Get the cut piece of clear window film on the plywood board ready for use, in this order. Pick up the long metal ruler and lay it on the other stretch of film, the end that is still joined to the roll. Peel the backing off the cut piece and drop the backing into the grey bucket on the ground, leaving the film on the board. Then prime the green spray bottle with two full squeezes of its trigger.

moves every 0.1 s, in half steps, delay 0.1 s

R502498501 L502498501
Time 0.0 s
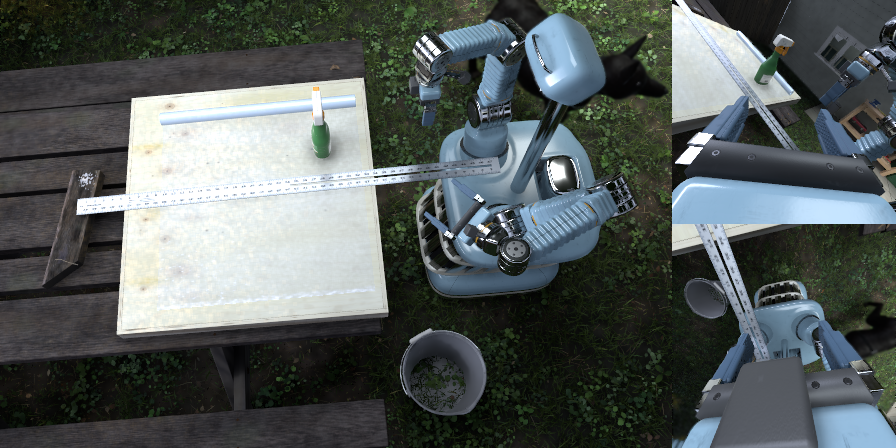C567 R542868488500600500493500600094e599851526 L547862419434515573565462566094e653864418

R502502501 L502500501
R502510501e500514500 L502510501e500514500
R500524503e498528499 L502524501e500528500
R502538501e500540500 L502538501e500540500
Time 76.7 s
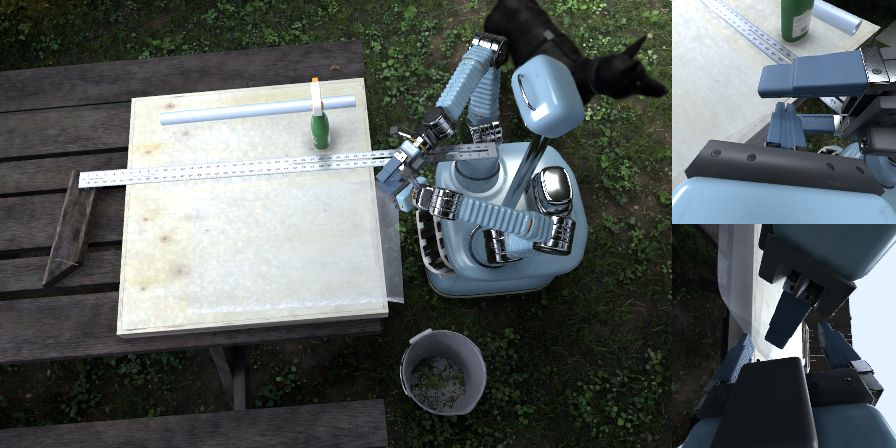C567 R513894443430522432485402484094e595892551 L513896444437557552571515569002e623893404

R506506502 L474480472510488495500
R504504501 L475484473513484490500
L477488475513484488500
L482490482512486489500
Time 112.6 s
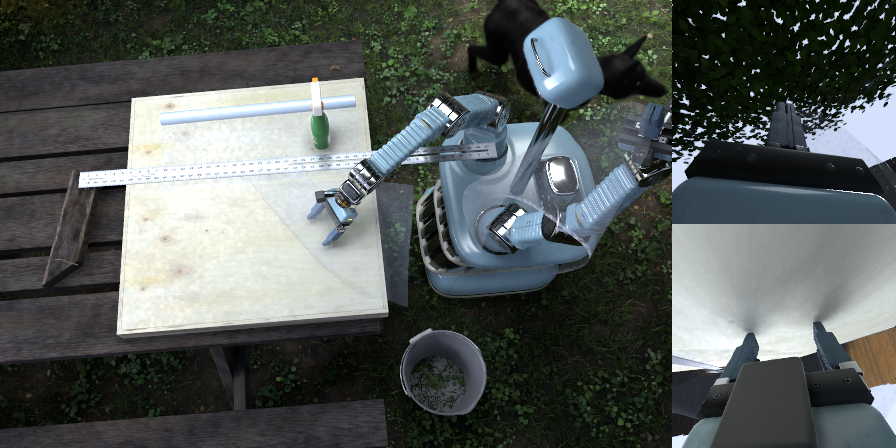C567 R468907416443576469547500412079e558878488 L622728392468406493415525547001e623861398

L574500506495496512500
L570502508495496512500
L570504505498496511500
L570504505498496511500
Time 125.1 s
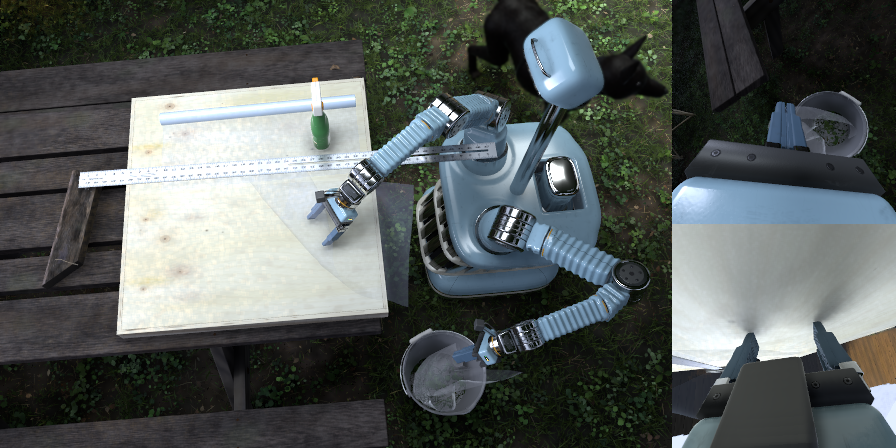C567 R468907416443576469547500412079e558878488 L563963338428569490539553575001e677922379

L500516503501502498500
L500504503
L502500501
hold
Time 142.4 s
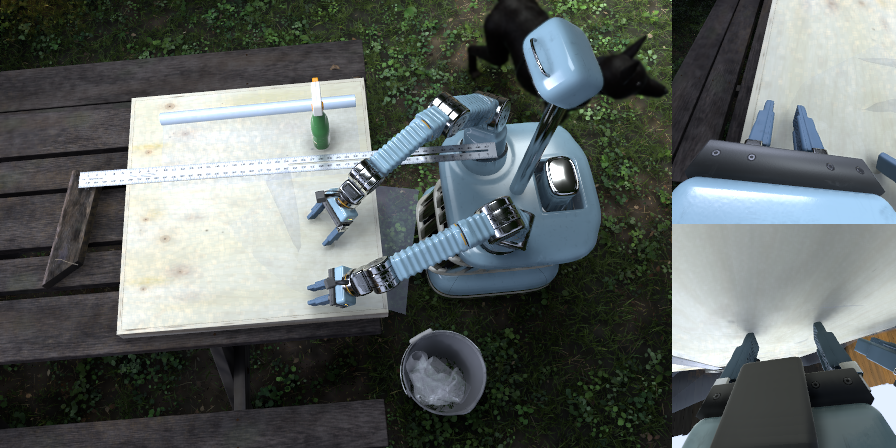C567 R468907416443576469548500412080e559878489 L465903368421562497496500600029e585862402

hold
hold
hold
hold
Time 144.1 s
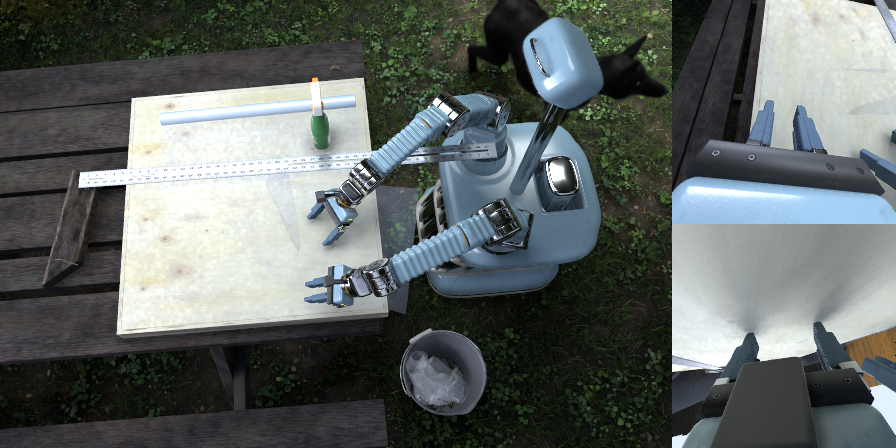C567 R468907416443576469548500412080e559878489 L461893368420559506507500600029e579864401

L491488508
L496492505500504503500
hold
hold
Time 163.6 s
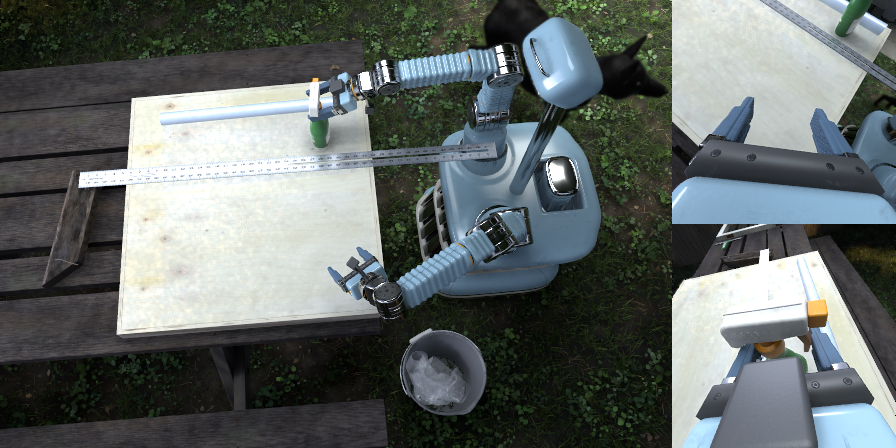C567 R464872494410543493492500600068e595856511 L487886387454560565582500558080e578868393

R503496503
R503496503499500502511
hold
hold
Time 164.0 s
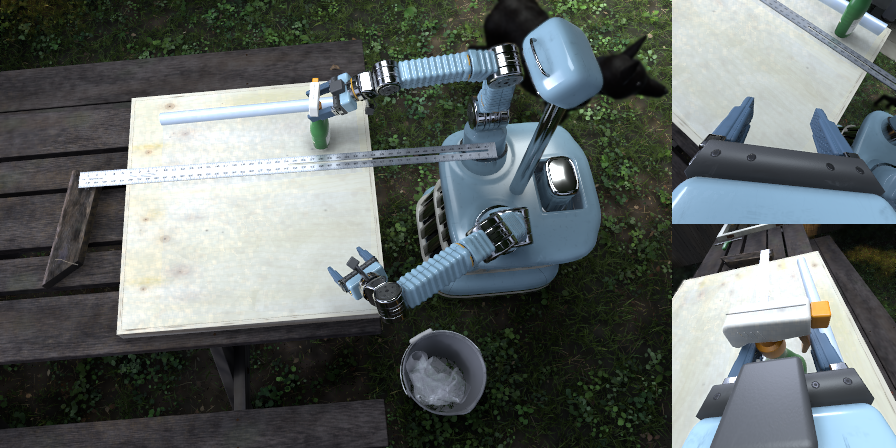C567 R464872494410543493492500600065e595856511 L487886387454560565582500558080e578868393

hold
hold
hold
hold
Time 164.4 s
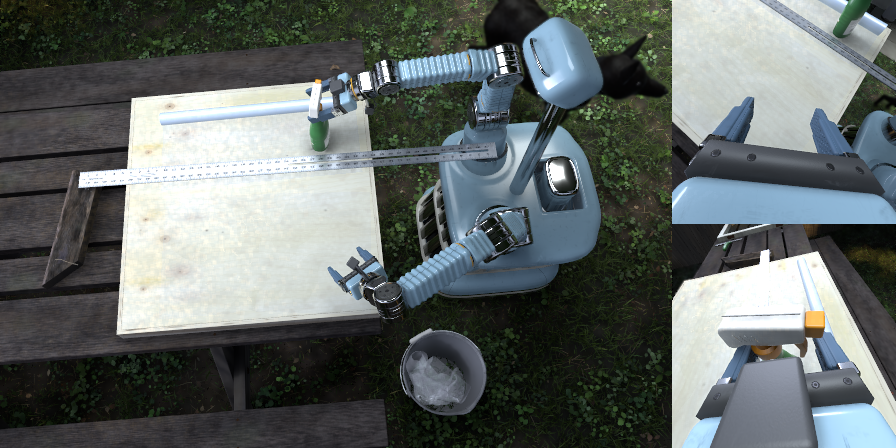C567 R464871494410543493492500600076e595856511 L487886386454560565582500558080e578868393

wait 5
R504502501
R504504501
R504504501
R504502501
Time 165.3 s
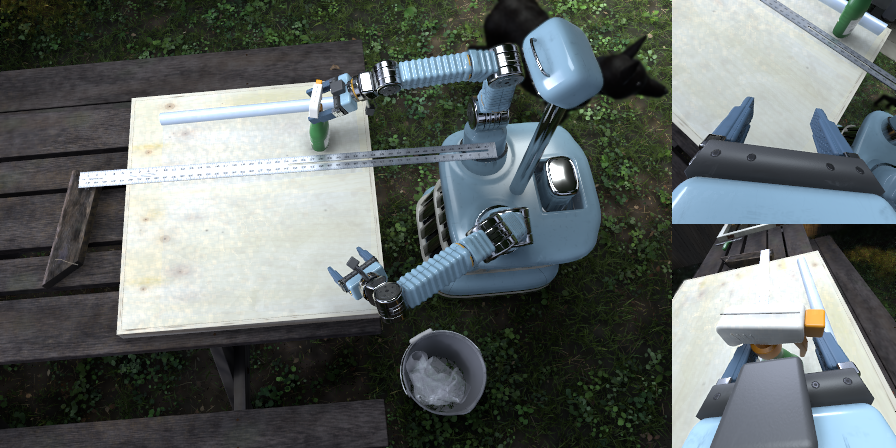C567 R464872494410543493492500600076e596856511 L487886387454560565582500558080e578868393

hold
hold
R502498501
R502498501500500500491
hold
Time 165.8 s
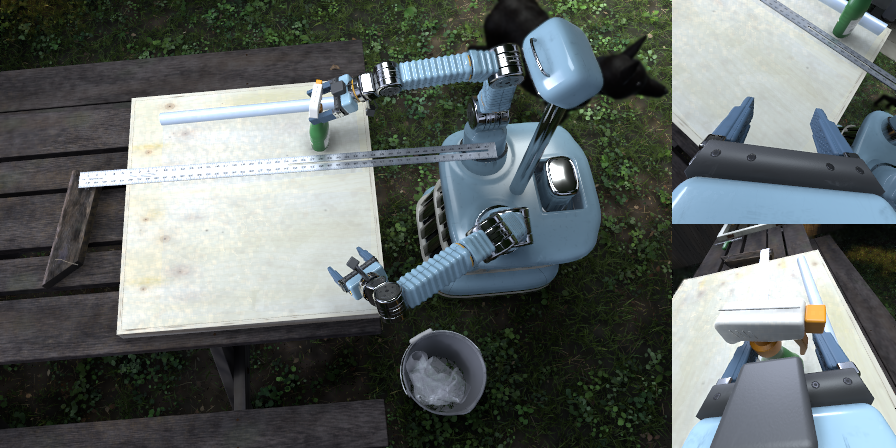C567 R464873494410543493493500600075e596856511 L487886387454560565582500558080e578868393

hold
R503498503500500500497
hold
hold
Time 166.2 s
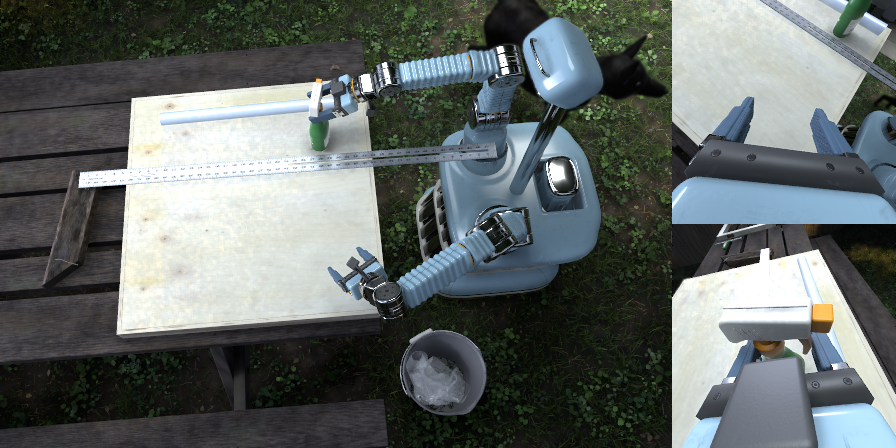C567 R464873493410543493492500600067e596856511 L487886386454560565582500558080e578868393

hold
R502498504500500500492
hold
R502496501
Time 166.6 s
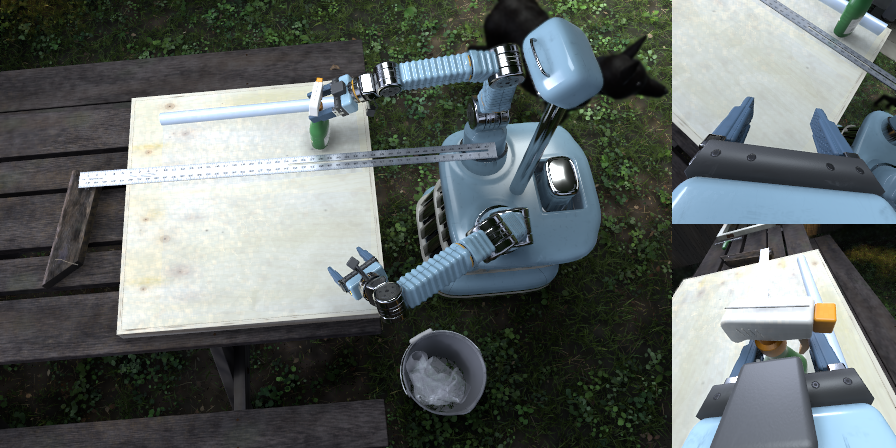C567 R465873494410543493493500600062e596856511 L487886387454560565582500558080e578868393

hold
R502496501500500500490
R502496501500500500490
R503496503500500500490
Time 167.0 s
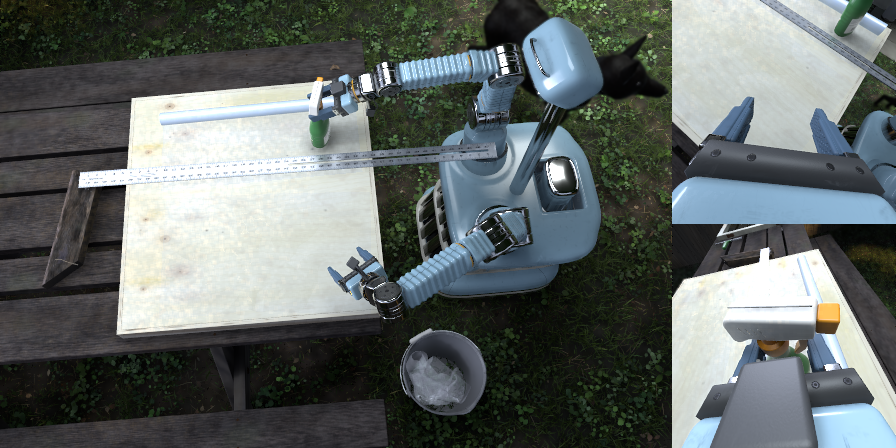C567 R464873494410543493493501600056e596856511 L487886387454560565582500558080e578868393

R503496503502500501490
R503496503502500501490
R502496501500500500490
R502496501500500500490
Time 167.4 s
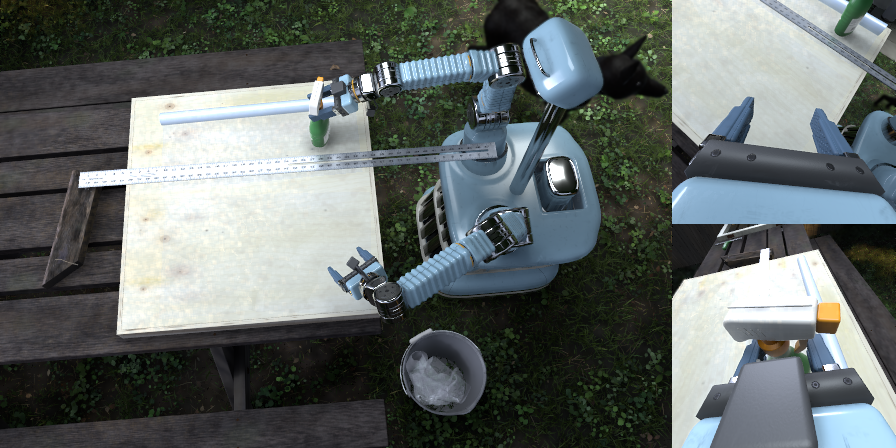C567 R465873494410543493492500600055e596856511 L487886387454560565582500558080e578868393

hold
hold
R503496503503500500490
hold
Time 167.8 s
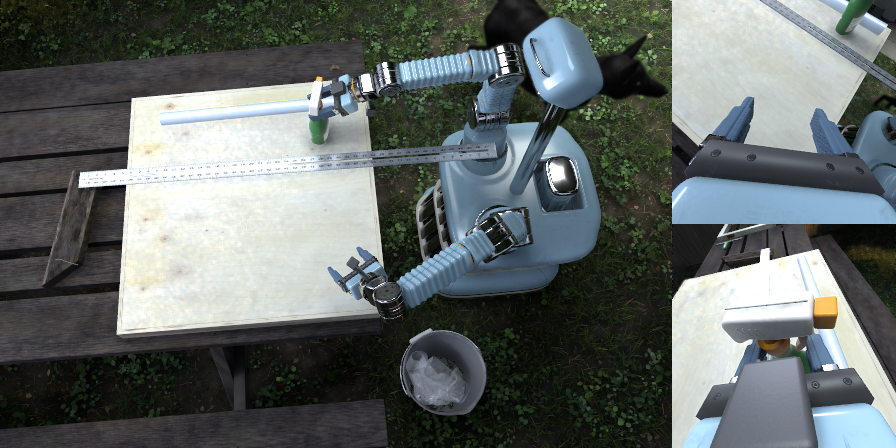C567 R465873493410543493492501600053e596856511 L487886387454560565582500558080e578868393

hold
R500496503499498502500
R502498501497494500500
R502498501496490502500
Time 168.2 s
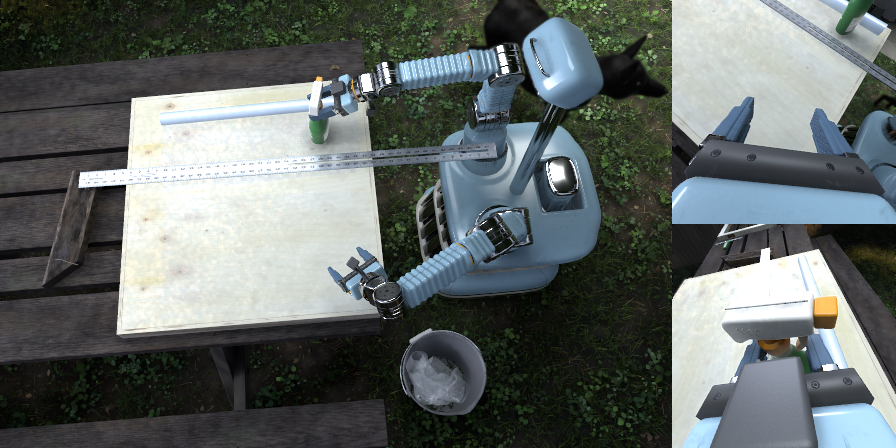C567 R464873493410543491491501600053e596856513 L487886387454560565582500558080e578868393

R501498498494486500500
R501498496492480501500
R501498496489476501500
R503498497489478501500
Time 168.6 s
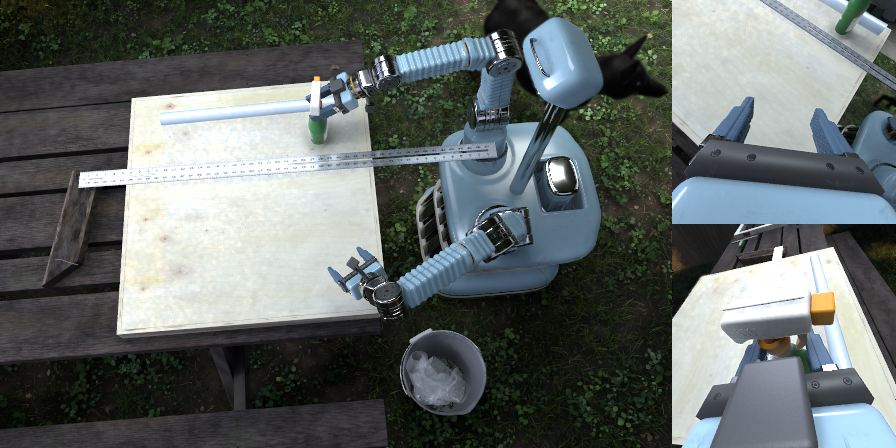C567 R464873493412541477478507597052e594855525 L487886387454560565582500558080e578868393

R503498497490482502500
R503496497493488502500
R503496500494492500490
hold
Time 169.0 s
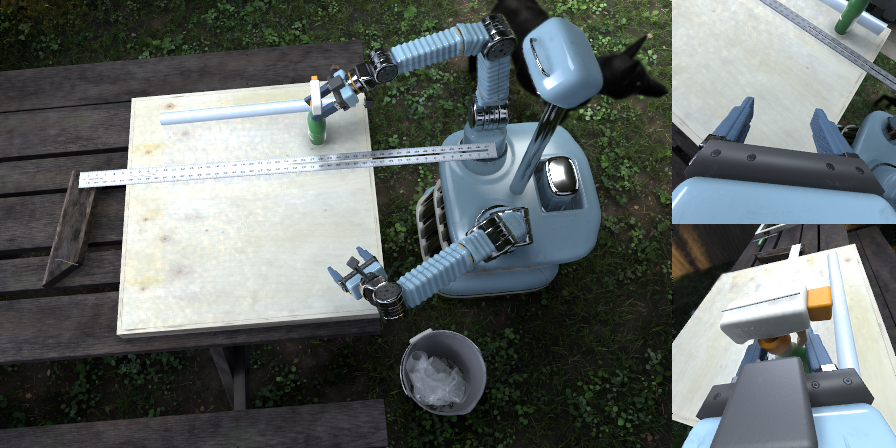C567 R464873492414539467469511594051e591855534 L487886387454560565582500558080e578868393

hold
hold
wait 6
R504494498
hold
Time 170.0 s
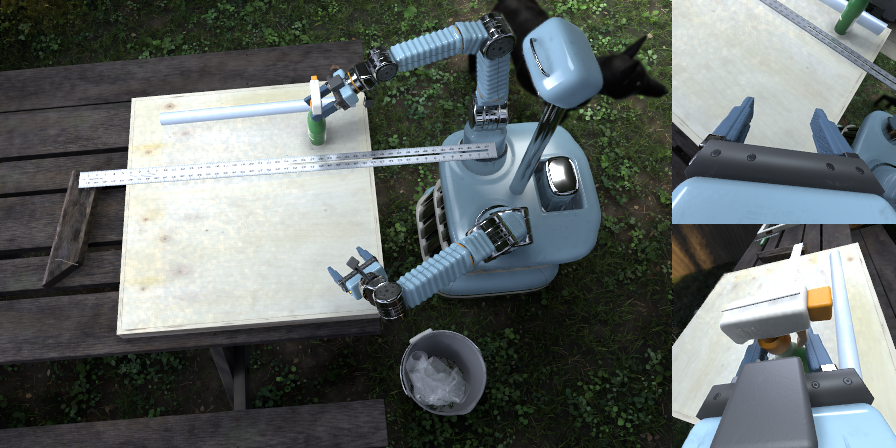C567 R464873492414539467469512594051e591855535 L487886387454560565582500558080e578868393

hold
hold
R504496501500500497500
R506496500501500496500
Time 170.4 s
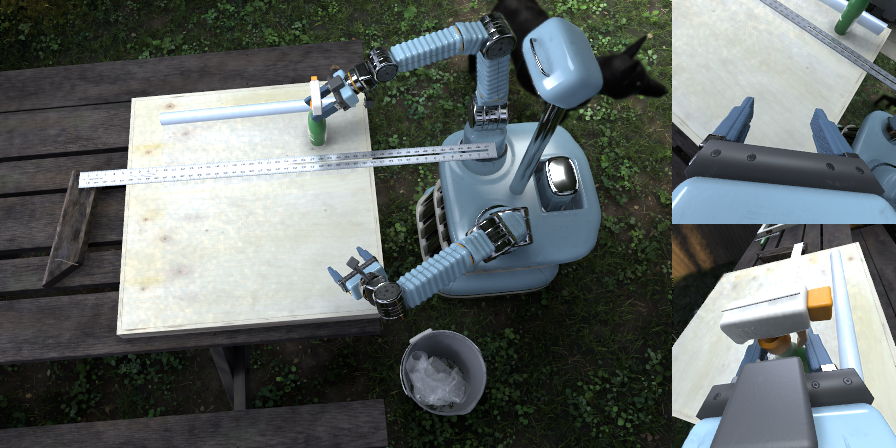C567 R464873491415540467469512594051e591855534 L487886387454560565582500558080e578868393

R505498497500500494500
R505498497500500494500
R504500498500500494500
R504502498501500496500
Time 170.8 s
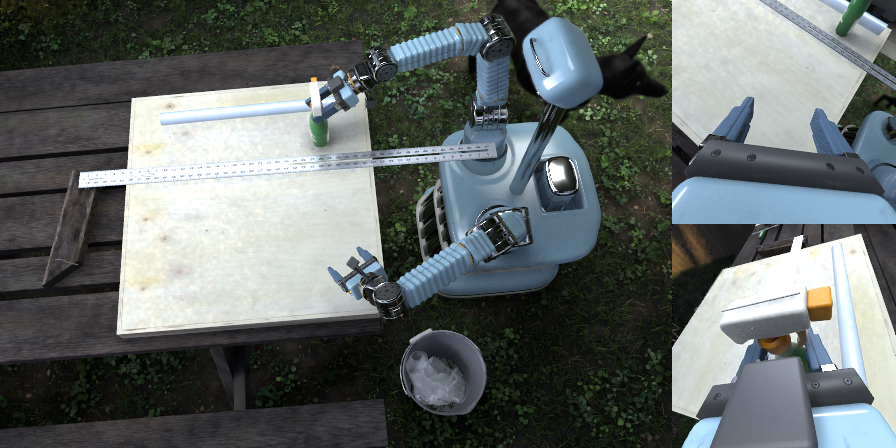C567 R465874491416543467469513594051e591855533 L487886387454560565582500558080e578868393

R504502498501500496500
R503502500500500497511
hold
hold
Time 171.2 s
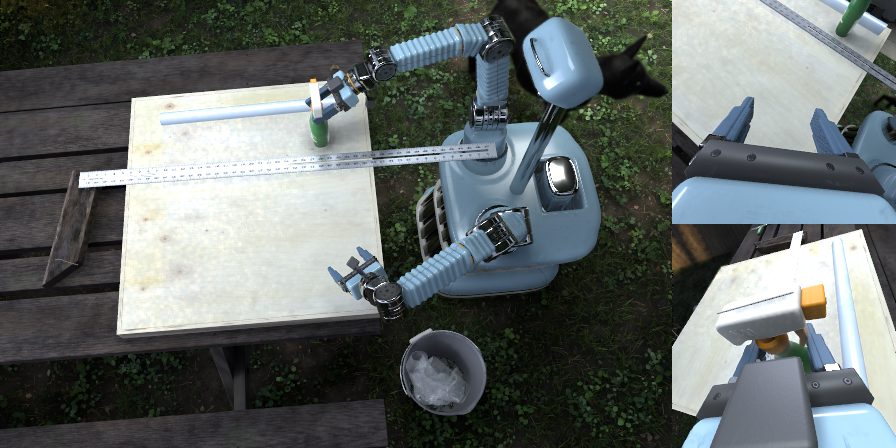C567 R465874490417545467470514594063e590855533 L487886387454560565582500558080e578868393

hold
R504500501503500500515
R503500503506502502500
R502498504508504507516
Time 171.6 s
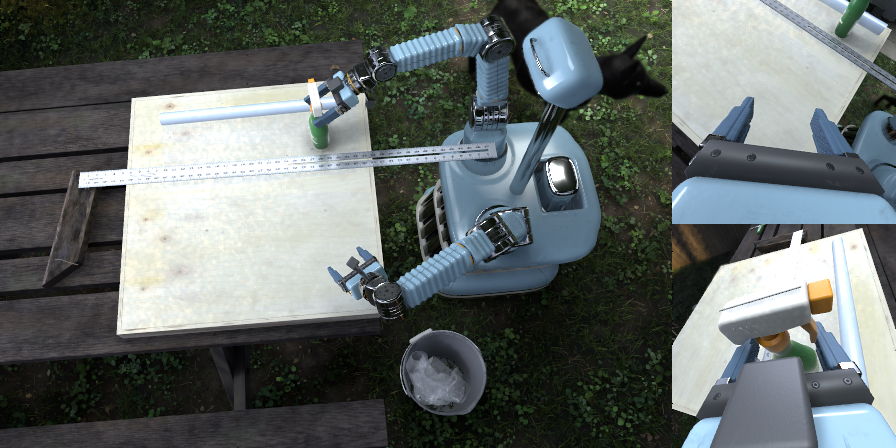C567 R465875490417545467470513594078e590855532 L487886387454560565582500558080e578868393

R502498504509506508500
R502500504512508508500
R502500504512508508500
R502498504510506506500
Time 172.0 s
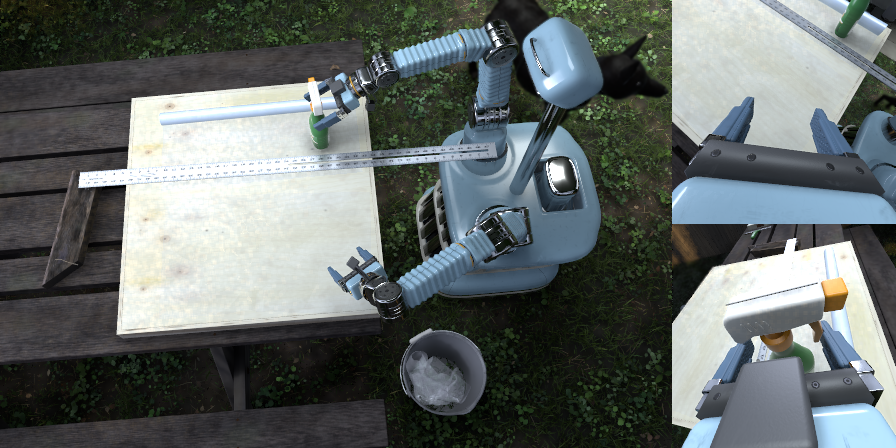C567 R465875491413542475474503596094e593855527 L487886386454560565582500558080e578868393

R502496504506504505500
hold
R502498504
hold
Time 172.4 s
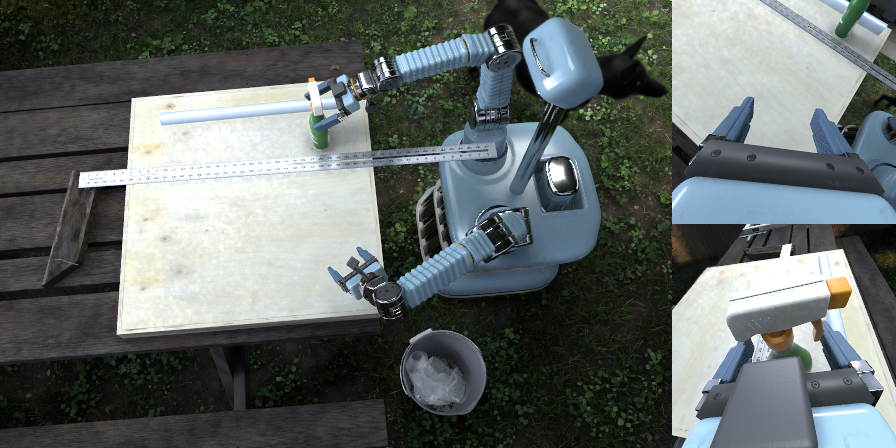C567 R465875491412541478476500597094e594855525 L487886387454560565582500558080e578868393

hold
hold
R510494503
R523488507
R543478511
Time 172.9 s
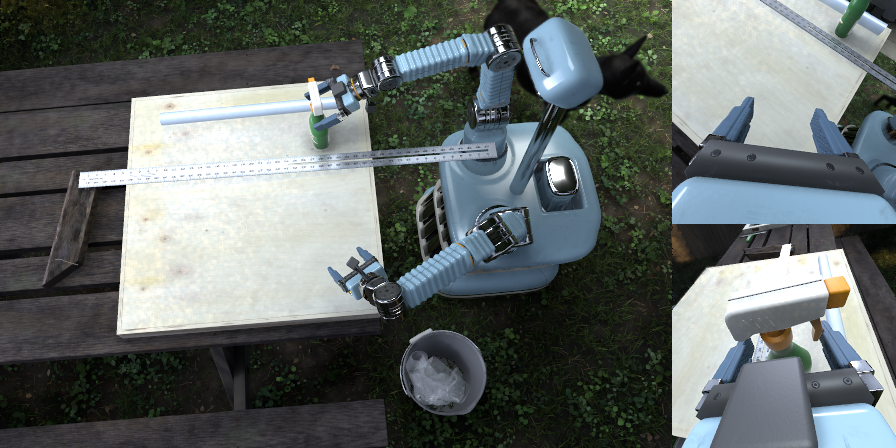C567 R465875491412541478476500597094e595855525 L487886387454560565582500558080e578868393

R558470516
R574464519e566500515
R581460522e573504513
R580462521e571506506
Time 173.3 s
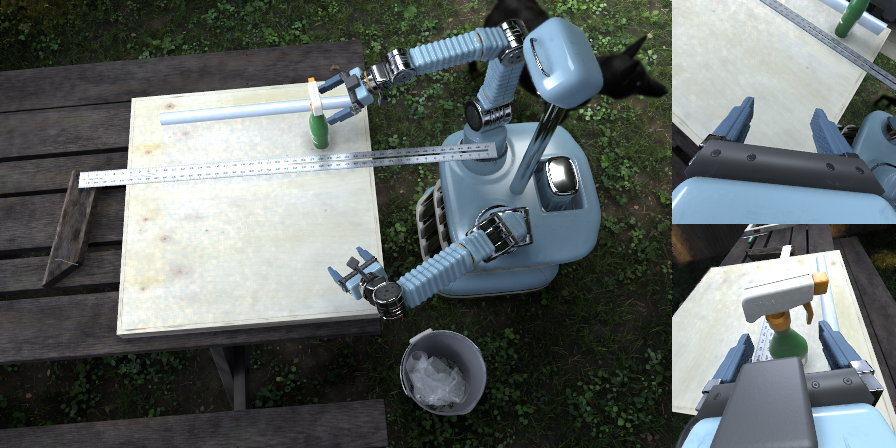C567 R476870494412541477475500597094e605854528 L487886387454560565582500558080e578868393

R570468520e564508490
R551476515e548508475
R532482509e532508472
R516490506e514504481
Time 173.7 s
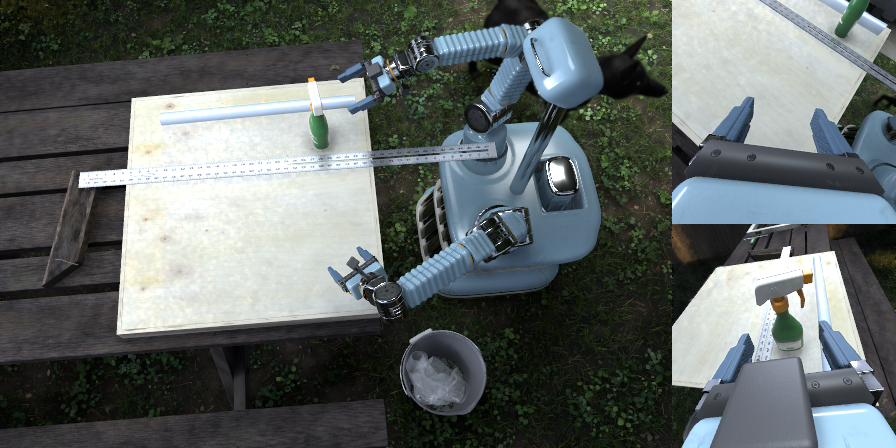C567 R490863497412541477475500597094e619856526 L487886387454560565582500558080e578868393

Re505502491
hold
hold
hold
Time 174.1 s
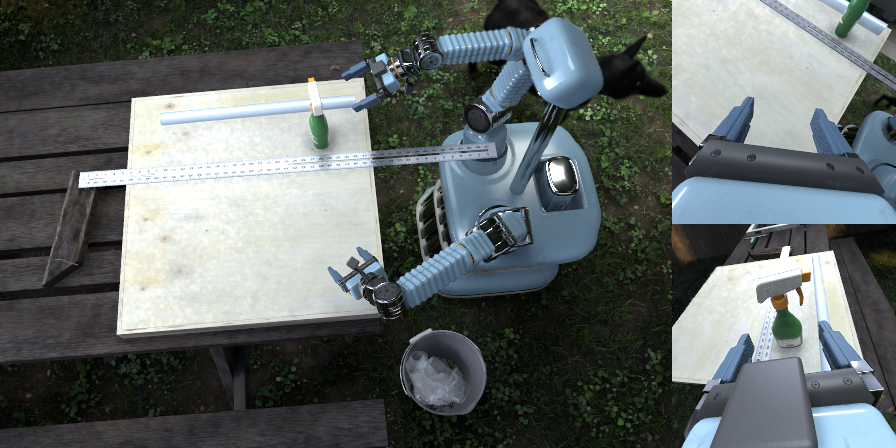C567 R491863498412541478476500597094e620856525 L487886387454560565582500558080e578868393

hold
hold
hold
hold
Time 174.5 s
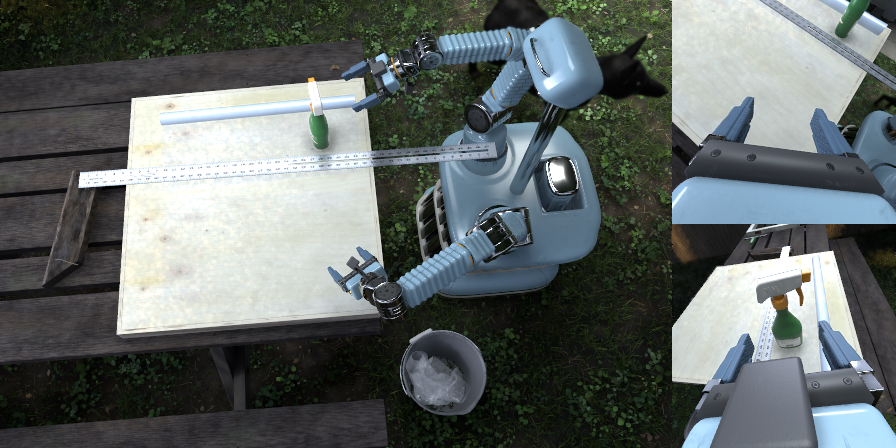C567 R491863498412541478476500597094e620856525 L487886387454560565582500558080e578868393

hold
hold
hold
hold
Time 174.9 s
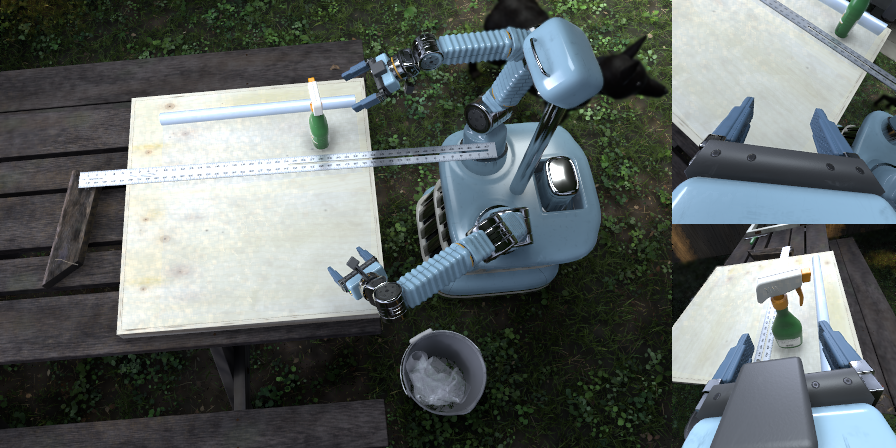C567 R491863498412541478476500597094e620856525 L487886387454560565582500558080e578868393

done
